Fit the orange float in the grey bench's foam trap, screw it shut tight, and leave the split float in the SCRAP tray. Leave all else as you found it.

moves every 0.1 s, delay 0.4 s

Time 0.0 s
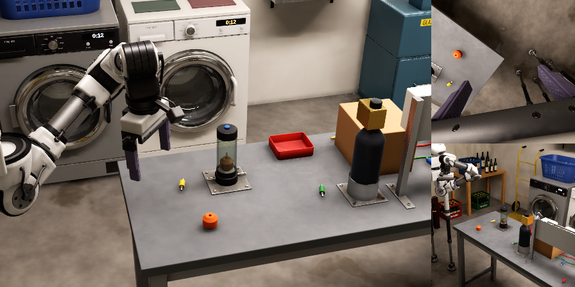C531 R466672512504600502457504410110e435655586

hold
R500498500
R500492500e500492500
R500485500e500484500
R500478500e500478500
R500474500e500476499
R500473500e500476499
R500476500e500477499
R500478500e500478500
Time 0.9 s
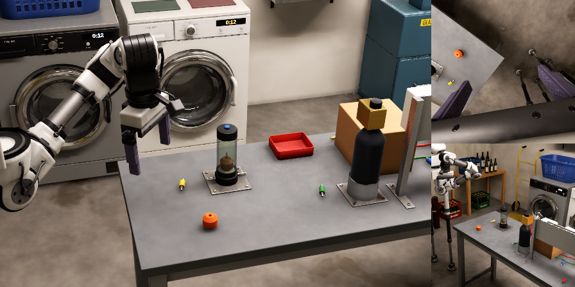C531 R466668512504600502457504410110e435651586

R500479500e500478500
R500479500e500478500
R500478500e500478500
R500478500e500478500
R500481500e500479501
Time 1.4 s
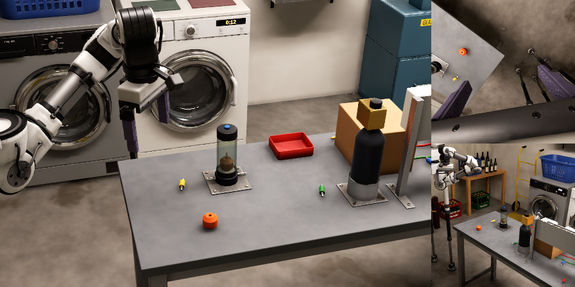C531 R466655512504600502457504410110e435639586

R500487500e500483502
R500494500
hold
hold
hold
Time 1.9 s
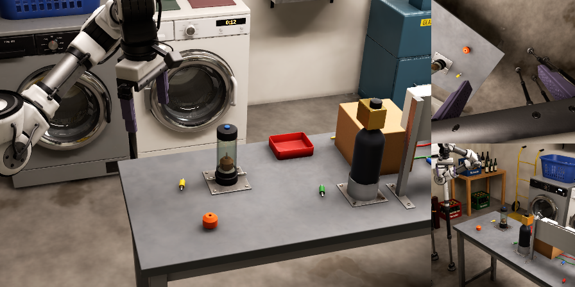C531 R466644512504600502457504410110e435628586

hold
B500501499
B501505498
B502511495
B504518492
B505524489
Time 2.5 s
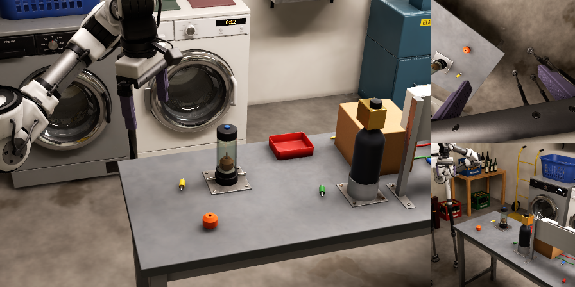C531 R466643512504600502457504410110e435625586

B506529487
B506533484
B507537482
B508540481
B509542481
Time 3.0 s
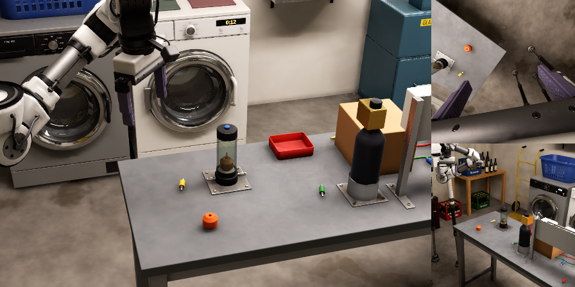C531 R464643518504600502454504411110e436625593

B509543481
B509542481
B508541481
B508539481
B507536483
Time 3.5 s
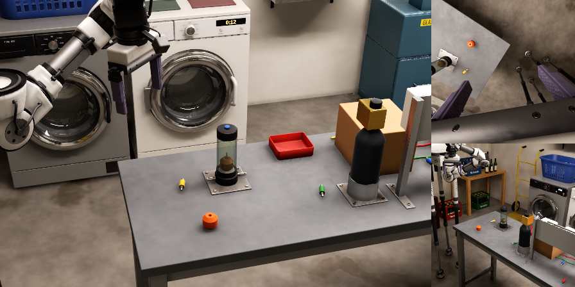C531 R460643528505600501449504414110e437625603

B506531485
B505526488
B504521490
B503516493
B502510495
